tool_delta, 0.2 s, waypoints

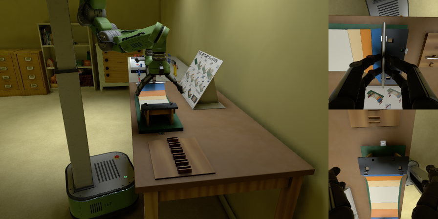R -20 319 974, 1 100 -2, -99 0 -16, 126, tips 19 -96 131, 18 96 132, -18 96 133, -18 -96 132. L -78 354 1343, 0 100 1, -14 0 99, 4, tips 19 10 146, 18 -10 147, -18 -9 147, -18 11 146. Base. Camera 1259, 0 37 93, 100 0 0

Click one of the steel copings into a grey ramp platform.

R500500500t500501500i500500500m500500500r500500500 L499500505500500500496t500496500i500505500m500505500r500496500 B500500500
